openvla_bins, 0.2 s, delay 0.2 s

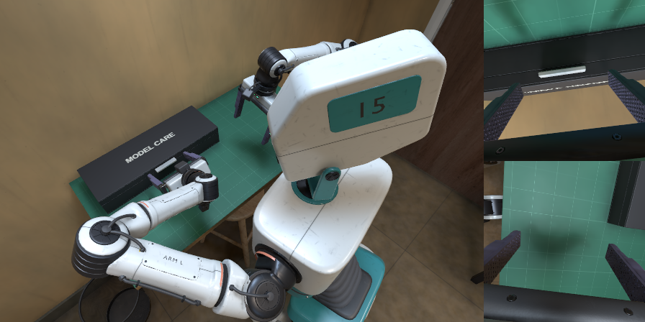R 31 -114 968, -19 56 80, -66 -68 32, 128. L -240 18 961, -57 -20 79, -74 53 -40, 128. Base. Camera 1646, -2 -61 -79

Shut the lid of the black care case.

128 128 128 128 128 128 255 131 127 105 115 137 122 255 128 128 128
